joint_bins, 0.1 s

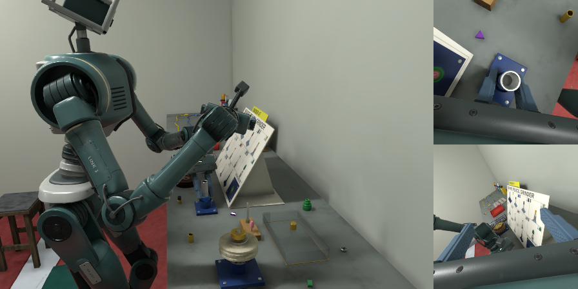R joints 24 22 12 109 -78 88 -28, 450 -172 1142, 22 97 -10, 93 -24 -28, 110. L joints 26 17 -55 110 -143 78 -8, 373 -47 854, 18 -48 -86, -94 -34 0, 29. Torso joints 441. Base. Camera 356 -1069 1320, 6 96 -28, 100 -7 -3

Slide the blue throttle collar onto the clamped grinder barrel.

128 128 128 128 128 128 128 255 128 128 128 129 128 129 128 94 128 128 128 128
